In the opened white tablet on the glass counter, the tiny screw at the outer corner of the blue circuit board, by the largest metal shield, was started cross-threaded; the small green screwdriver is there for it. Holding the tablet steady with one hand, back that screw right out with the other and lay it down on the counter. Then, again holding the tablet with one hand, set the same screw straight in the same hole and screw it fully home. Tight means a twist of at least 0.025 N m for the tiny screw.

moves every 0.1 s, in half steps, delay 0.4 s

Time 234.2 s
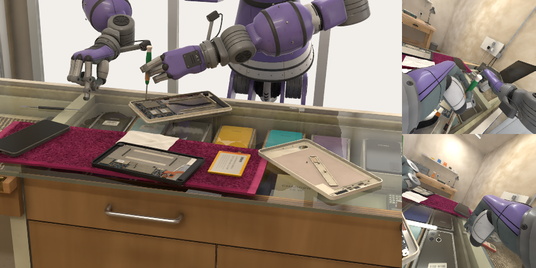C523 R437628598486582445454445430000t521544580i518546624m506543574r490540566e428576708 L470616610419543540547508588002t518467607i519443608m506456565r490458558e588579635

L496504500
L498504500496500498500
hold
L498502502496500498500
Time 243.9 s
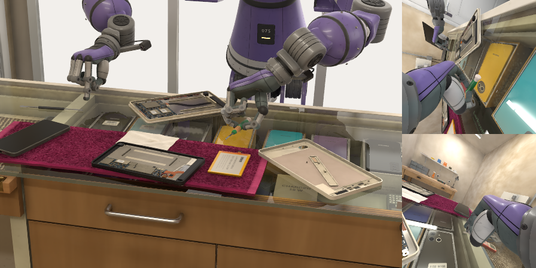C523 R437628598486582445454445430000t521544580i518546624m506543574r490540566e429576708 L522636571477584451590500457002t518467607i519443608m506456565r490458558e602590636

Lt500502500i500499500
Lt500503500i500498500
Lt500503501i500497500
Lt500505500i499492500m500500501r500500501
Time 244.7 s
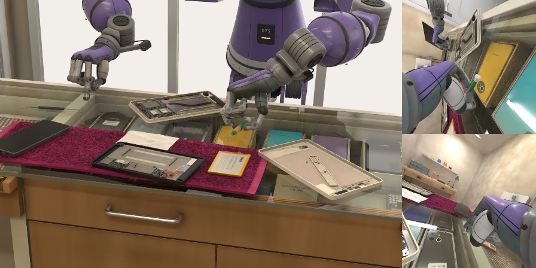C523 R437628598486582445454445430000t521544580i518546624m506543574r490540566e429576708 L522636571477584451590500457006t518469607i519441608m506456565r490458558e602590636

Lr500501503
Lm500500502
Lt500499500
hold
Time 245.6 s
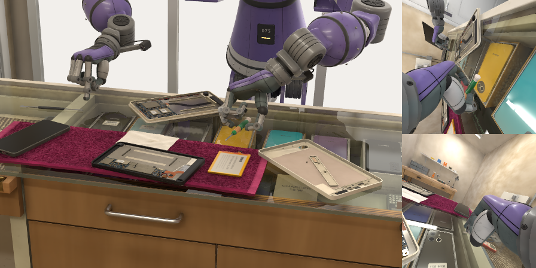C523 R437628598486582445454445430000t521544580i518546624m506543574r490540566e429576708 L522636571477584451590500457013t518473607i518433608m506456574r490460566e602590636

R508486500510512494500 L498476502498494506500t499509501i499492500
R510490502510512496500 L494486506498488512500t498512502i498487502
R512490502510512494500 L490488508496480518500t497515510i498484511
R514492500512514494500 L488484510494474524500t498515515i498485516
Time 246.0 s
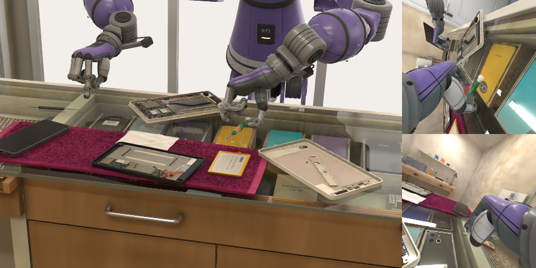C523 R437626598485584448449449431000t521544580i518546624m506543574r490540566e429574706 L522633571477584451590500457013t518473607i518433608m506456574r490460566e602588636

R514494502512514494500 L488482512492472526500t499512513
R514496502510512494500 L488482512492474526500e538488505
R512496502508512496500 L488484510492476524500e528476504
R510498500508510496500 L488486510494478522500e518484502
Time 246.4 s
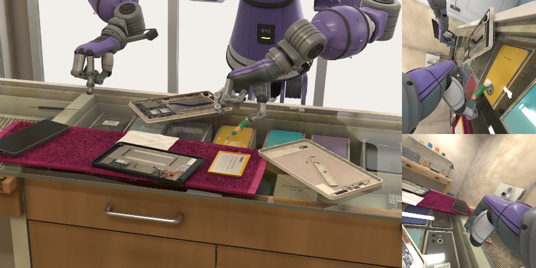C523 R439624598485588456441456432000t521544580i518546624m506543574r490540566e431571703 L521629571475580446594508467035t515487613i515417615m506456574r490460566e608588636

R512498500508510496500 L486488514496482522500e516514506
R512498502510510496500 L484488516494482522500e514558512
R512498502510510496500 L486484512494478524500e506590518
R512502502510512494500 L488482508494474524500e494606526
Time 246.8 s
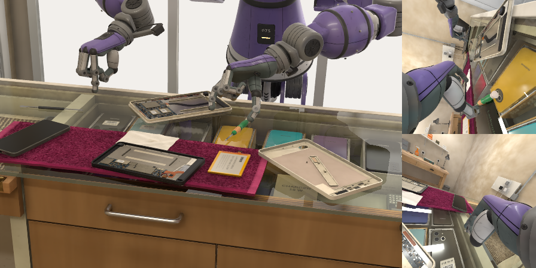C523 R442623599485592463434463435000t521544580i518546624m506543574r490540566e433569699 L518625573472572437596524485048t515496623i515411624m506456574r490460566e616586637

R514500502510512494500 L486480510492472526500e482612532
R514502502510514494500e516486478 L486482512492470526500
R514502502510514494500 L486482512492470526500
R514500500510512494500 L486478512494472528500
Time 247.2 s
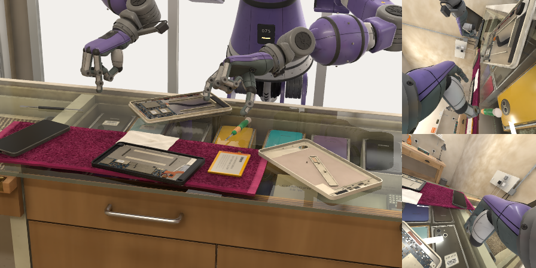C523 R444623600485594471428469438000t521544580i518546624m506543574r490540566e435567695 L515622576470566431592539497048t515496623i515411624m506456574r490460566e618595640

R514502502510512494500 L486482514496472526500
R512504502510512496500 L484480516496472526500
R512504502510512496500 L482478516496472528500
R514504502510512494500 L482478516498472528500e429552545
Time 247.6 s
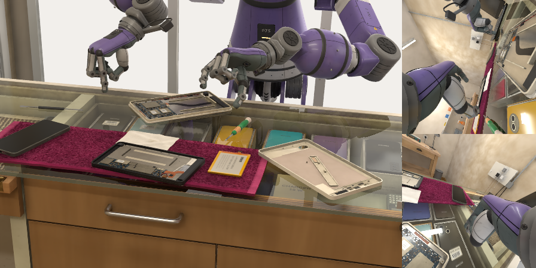C523 R447624600487597479421477443000t521544580i518546624m506543574r490540566e438564690 L512617578473557422582555512048t515496623i515411624m506456574r490460566e613616647

R514504502510514494500 L482478518502472528500e431540541
R512506502512514494500 L482476518504474528500e434526533
R512508502512512494500 L482476520504474528500e438516527
R508508500508510496500 L482476520504476528500e446508521
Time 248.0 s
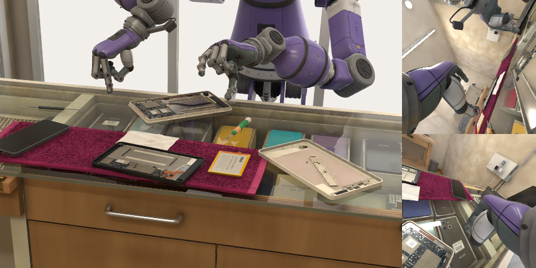C523 R450624601489599487416484449000t521544580i518546624m506543574r490540566e441564686 L509613581478551417565571526048t515496623i515411624m506456574r490460566e601631656

R506506500506508496500 L482478522506476530500e448502517
L484482520506476530500e452496511
R500500500 L484488520508478530500e456494509
L484494520508478528500e460492507
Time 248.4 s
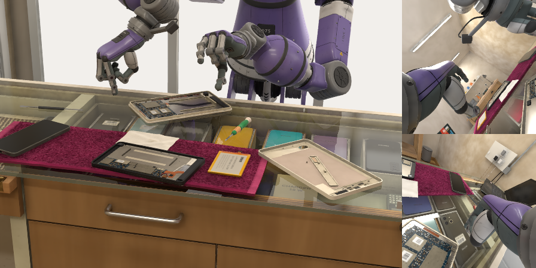C523 R453626602493600495411492456000t521544580i518546624m506543574r490540566e445564682 L506607585484549415544581539048t515496623i515411624m506456574r490460566e588637663

L486498518508478528500e462488505
L486506518508478530500e464488505
L486514518510480530500e468490504
L488526516510480530500e470492506
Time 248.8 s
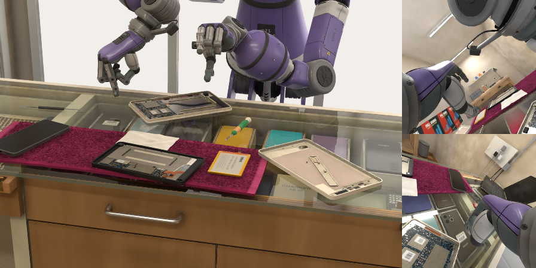C523 R453626602494600497409494458000t521544580i518546624m506543574r490540566e446564680 L503604589486551415518586548048t515496623i515411624m506456574r490460566e578637665

R500500500 L490536514510480530500e472490506
L488548514510478530500e476490502
L490556512508478528500e480488498
L492556510508482524500e484490498
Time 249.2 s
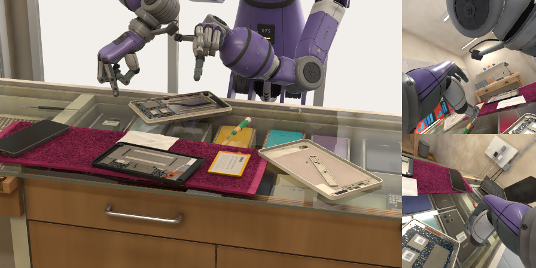C523 R453627602494600497409494458000t521544580i518546624m506543574r490540566e446564680 L500606593488554417491583555048t515496623i515411624m506456574r490460566e570635666

L496548506506488518500e490492498
L498538504504492510500e498494496
L500526500e502496492
L500518498e506496492
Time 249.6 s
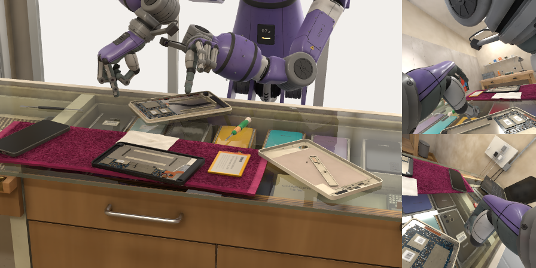C523 R453627602494600497409493458000t521544580i518546624m506543574r490540566e446564680 L498617596489556418466575556048t515496623i515411624m506456574r490460566e565633667

L500516500e506496492
L500510500e506494490
L500510500t498500501e504494490
hold
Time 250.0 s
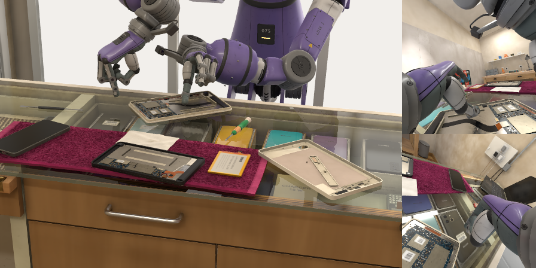C523 R453627602494600497409493458000t521544580i518546624m506543574r490540566e446564680 L498624597489557419458572556048t515496623i515411624m506456574r490460566e564632666

hold
Lt497504500
Lt497505499
Ri499502501 Lt496506499
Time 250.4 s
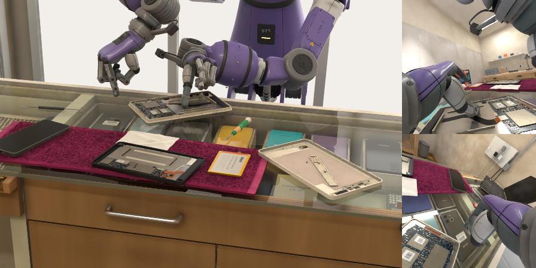C523 R453626602494600497409493458000t521544580i518546624m506543574r490540566e446564680 L497625597489557419458572556044t516493624i515411624m506456574r490460566e565630664

Rt499500507i498510503 Lt496507499
Rt498492529i497529505 Lt496507499
Rt496468543i498541503 Lt495508499
Rt495451535i499547497
Rt496452516 Lt496508499
Rt498472502i500519496 Lt496509499
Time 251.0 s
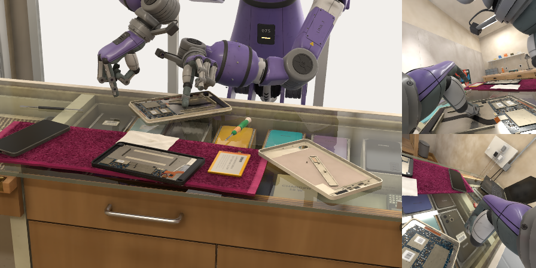C523 R453627602494600497409493458000t521544581i517549625m506543574r490540566e446564680 L497625597489557419458571556044t515492624i515411624m506456574r490460566e566630664

Rt500488498 Lt497509499
Rt500495499 Lt497509499
hold
Rt500506501i500492502 Lt497508498
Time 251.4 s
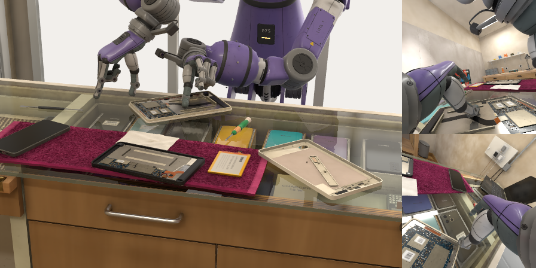C523 R453626602494600497409493458054t516501625i515596626m506543574r490540566e446564680 L497625597489557419458571556045t515493623i515411624m506456574r490460566e565630664

Rt500513501i500486501
Rt500515500i500484497 Lt496507499
Rt500512495i500488493 Lt496506499
Rt500511489i501489486 Lt496505499
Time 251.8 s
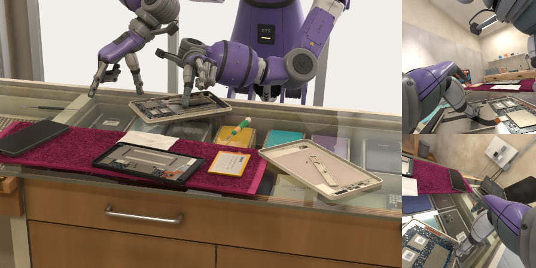C523 R453626602494600497409493458071t515488623i515605624m506543574r490540566e446564680 L498625597489557419458571556045t515494623i515411624m506456574r490460566e566630664

Rt500512484i501489486 Lt495504499
Rt500510487i501490490 Lt496503499
Rt501511492i501490496
Rt501510497i501491499 Lt496504499
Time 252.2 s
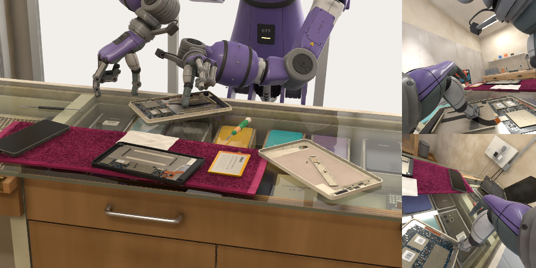C523 R453626602494600497409493458046t515504623i515587622m506543574r490540566e446564680 L497625597489557419458571556046t515494622i515411624m506456574r490460566e566630664

Rt502511499i502488500 Lt496505499
Rt501509500i501488500
Rt501506500i501492500
Ri500494500 Lt496506499
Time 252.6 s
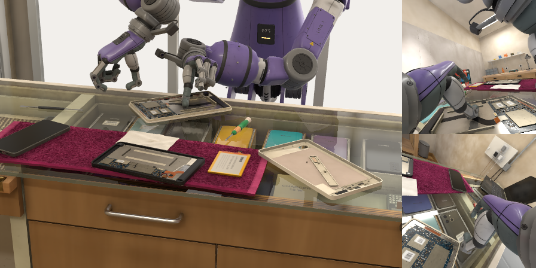C523 R453626602494600497409493458026t516517608i516574608m506543574r490540566e446564680 L497626597489557419458571556045t514493621i515411624m506456574r490460566e565630664

Rt500505499
Rt500506499i500499499
Rt500499499i501496498m500500499r500500499 Lt496506499
Rt500499500i500499500m500501500r500500499 Lt496507499
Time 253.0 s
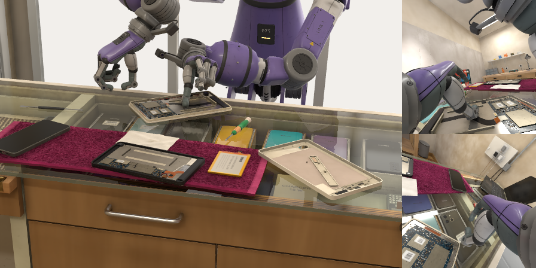C523 R453626602494600497409493458008t517529607i518560608m506543574r490540566e446564680 L497626597489557419458571556045t514494621i515411624m506456574r490460566e565630664

Rt500502500r500501500
Rm500500501r500500501
Rt500503500 Lt496507499
Rt500501499i500497498m500500499r500500499 Lt496508499
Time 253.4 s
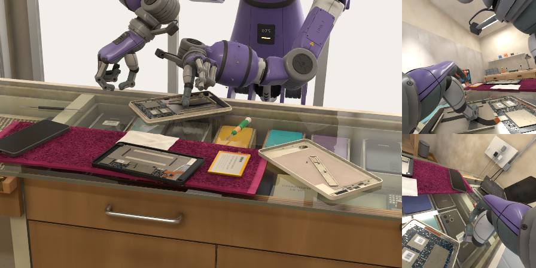C523 R453626602494600497409493458002t518534606i518558608m506543574r490540566e446564680 L497625597489557419458571556046t514494620i515411624m506456574r490460566e565630664

Rt500501500i500500499m499500500r500500499 Lt497508499
Rm499500500 Lt497509499
Ri500501501m500500501r500500501 Lt497509499
Lt497510499
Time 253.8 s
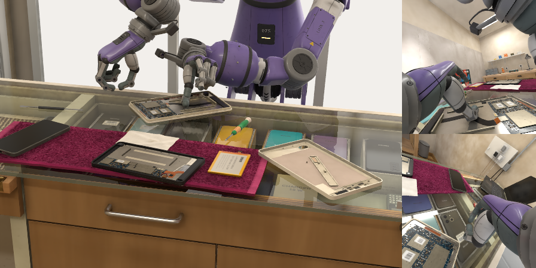C523 R453626602494600497409493458000t518536606i519556608m506544574r490540566e446564680 L497625597489557419458571556047t513495620i515411624m506456574r490460566e565630664

R502500500 Lt497511499
R506502502 Lt497512499
R512502504 Lt497512498
R514502506 Lt497509498
R514502506 Lt497512498
R512502506 Lt497509499
R514504506 Lt497512499
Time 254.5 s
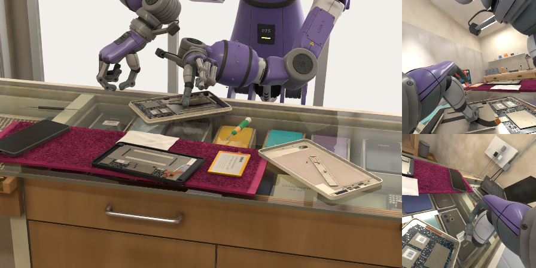C523 R454627602494600497409493458000t518536606i519557608m506543574r490540566e446564680 L498625597489557419458571556048t514496620i515411624m506456574r490460566e566630664

R514504506 Lt497509499
R514504506 Lt496512498
R512504506 Lt496509498
R512504506 Lt496512498
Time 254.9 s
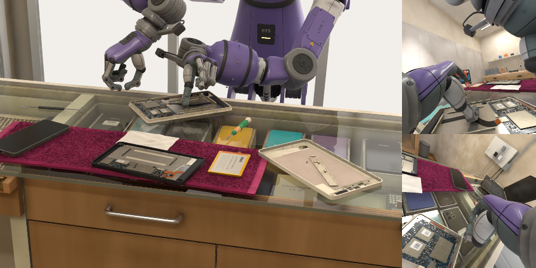C523 R457627603494600497409493458000t518536606i519557608m506543574r490540566e446564680 L498625597489557419458571556048t514497620i515411624m506456574r490460566e566630664

R514502506 Lt496509498
R514502506 Lt496512498
R514504506e504496496 Lt496510498
R514504506e504496496 Lt496511498
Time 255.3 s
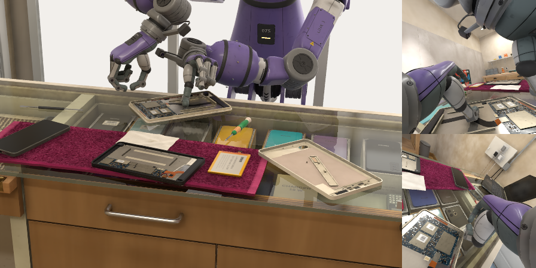C523 R460628605494600497409493458000t518536606i519557608m506543574r490540566e447564680 L498625597489557419458571556048t514497620i515411624m506456574r490460566e566630664

R514504506e504496496 Lt496508499
R512504506
R512504506
R514506506 Lt496511498
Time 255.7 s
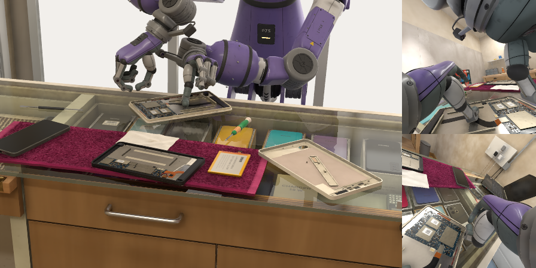C523 R463628606494600497409493458000t518536606i519557608m506543574r490540566e447564679 L498625597489557419458571556049t513497620i515411624m506456574r490460566e566630664

R514506506 Lt496509498
R514506506 Lt496511498
R512506504 Lt496509499
R508508504
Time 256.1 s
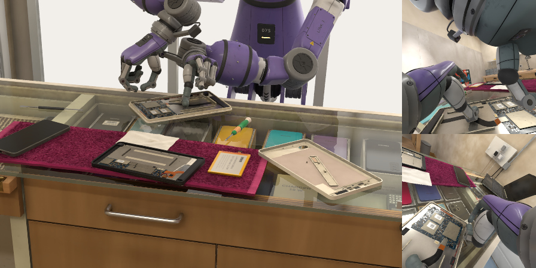C523 R466629608494600497409493458000t518536606i519557608m506543574r490540566e448563679 L497625597489557419458571556048t513497620i515411624m506456574r490460566e566630664

R504508502 Lt496511499
Lt496508498
Lt496510498
R500500500 Lt496508498
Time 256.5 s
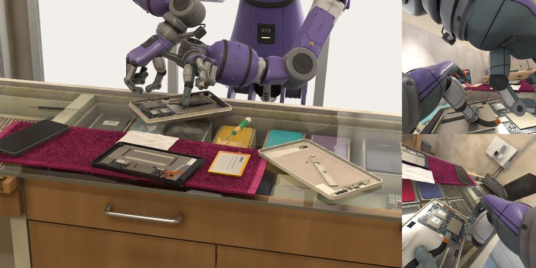C523 R469630609494600497409493458000t518536606i519557608m506543574r490540566e449564678 L498625597489557419458571556048t513497620i515411624m506456574r490460566e566630664

Lt496510499
hold
Lt496509499
Lt496510498
Lt496508498
Lt496510498
Lt496509499
hold
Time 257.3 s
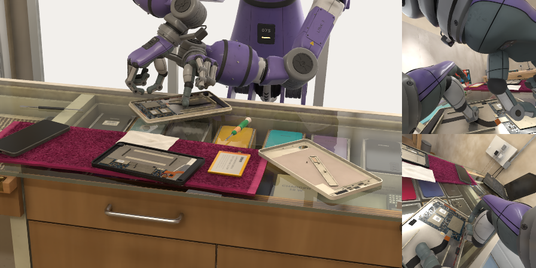C523 R469631609494600497409493458000t518536606i519557608m506543574r490540566e449564678 L497625597489557419458571556048t513497619i515411624m506456574r490460566e566630664

Lt496510499
R500502500t500503500i500496500 Lt496511499
R500506500t500504500i501495500 Lt496509499
R500512500t500504500i501495499 Lt496511498
R500514498t500504500 Lt496509498
R500514498t500501500i500499500 Lt496511498
R500512500t500501499i500497499m500500498r500500498
R500512500t500501498m500500497r500500497 Lt496510498
Rm500500497 Lt496511498
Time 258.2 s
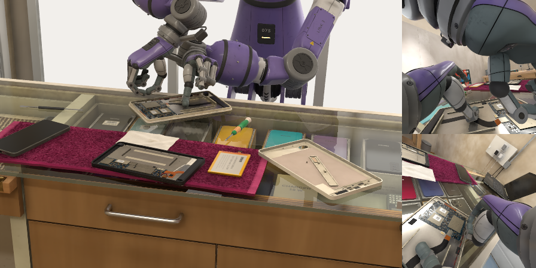C523 R469632609494600497409493458000t518540606i519553608m506543574r490540566e449565677 L498625597489557419458571556049t513497620i515411624m506456574r490460566e566630664

Ri500497498m500500497r500500497 Lt496508499
Rm500500497r500500497 Lt496510499
Rr500501498 Lt496511499
Rm500500498r500501498 Lt496510498
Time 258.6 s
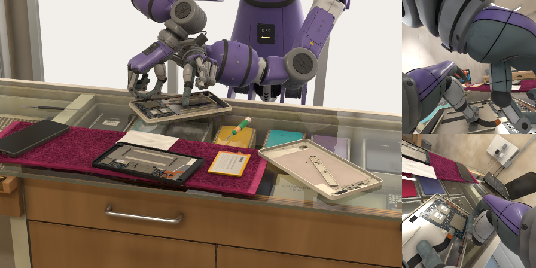C523 R469635609494600497409493458000t517540606i519552608m506544573r490540565e449566677 L498625597489557419458571556049t513497620i515411624m506456574r490460566e566630664

Lt496508498
hold
Lt496509499
Lt496509499
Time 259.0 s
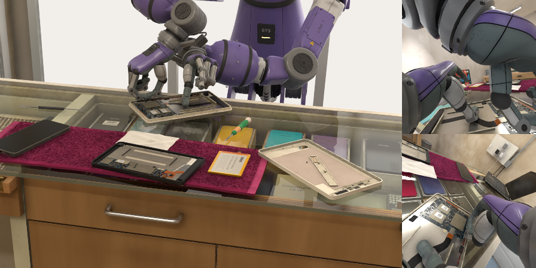C523 R469635609494600497409493458000t517540606i519551608m506544569r490541561e449567677 L498625597489557419458571556049t513497620i515411624m506456574r490460566e566630664

Lt496510499
hold
Lt496508498
Lt496510498
R498502500t500501500i500500499m500500502r500499502 Lt496508498
Rt500499500i499504500r500499504 Lt496510499
Rt500498500i499505500m500501504r500499505 Lt496511499
R500500500m500500502
Rt500498501m500500502r500500502 Lt496510498
Rm500500502 Lt496508498
hold
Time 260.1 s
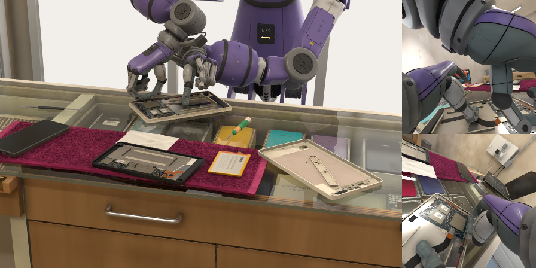C523 R469635609494600497409493458000t517539606i519553607m507544570r490540563e449567677 L497625597489557419458571556048t513497620i515411624m506456574r490460566e566630664

R500502500m500500502 Lt496509499
Rt500501500 Lt496510499
Lt496511499
hold
Lt496508498
Lt496509498
Lt496511498
Lt496508499
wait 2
R500502498
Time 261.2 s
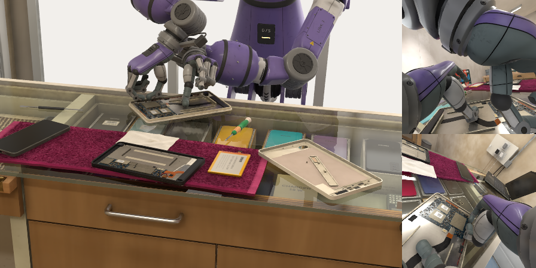C523 R469635609494600497409493458000t517538607i519556608m507544574r490540566e449567677 L497625597489557419458571556048t513497620i515411624m506456574r490460566e566630664

R500504498 Lt496510498
R500506498 Lt496508498
Lt496510498
Lt496508499
R498502500
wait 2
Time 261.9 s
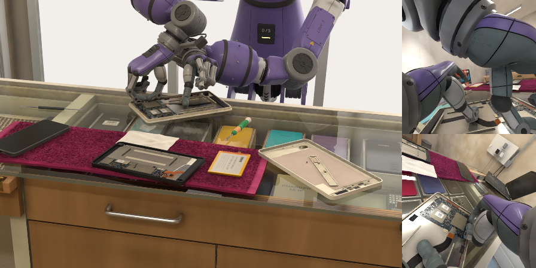C523 R469636609494600497409493458000t517538607i519556608m507544574r490540566e449567677 L497625597489557419458571556048t513497619i515411624m506456574r490460566e566630664

Lt496510499
Lt496509499
Lt496510499
Lt496508498
Lt496510498
R502500500 Lt496508498
R502502500 Lt496508499
Lt496512499
R500504500 Lt496508499
Lt496512499
Lt496508498
